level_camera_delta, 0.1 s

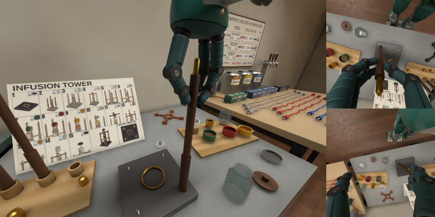R 248 -90 131, 1 100 0, -96 1 -29, 126, tips 0 -75 146, 12 74 147, -12 74 147. L 50 53 185, 0 100 0, -83 1 -56, 9, tips 0 14 145, 12 -14 147, -12 -9 145. Base. Head -17 23. Camera 1075, 0 39 92, 100 0 0

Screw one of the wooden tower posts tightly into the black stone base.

R500500500t500500500i500500500m500500500 L500500500500470500505t500501499i500497500m500497500 B500500500
